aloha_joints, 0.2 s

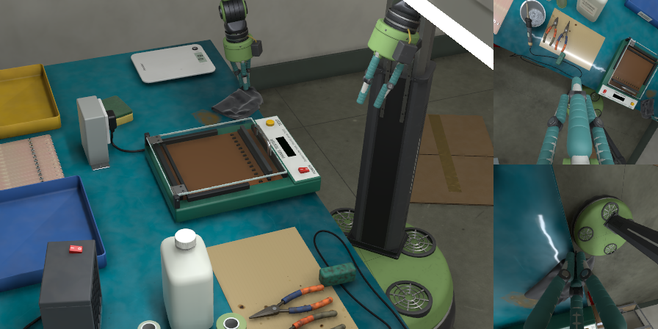R joints -54 72 -33 95 -141 9 150, 12 -414 768, -2 16 -99, -91 40 8, 5. L joints 82 37 -80 110 -108 80 -97, 506 67 1143, 31 -21 -93, 12 -96 25, 30. Torso joints 896. Camera 1810 391 1974, -73 -32 -60, -42 91 2
[1.426, 0.637, -1.391, 1.926, -1.890, 1.402, -1.698, 0.30, -0.937, 1.248, -0.575, 1.653, -2.456, 0.150, 2.620, 0.04, 0.896]

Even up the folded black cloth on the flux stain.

[1.426, 0.637, -1.391, 1.927, -1.890, 1.403, -1.698, 0.30, -0.853, 1.286, -0.673, 1.624, -2.410, 0.126, 2.564, 0.00, 0.896]
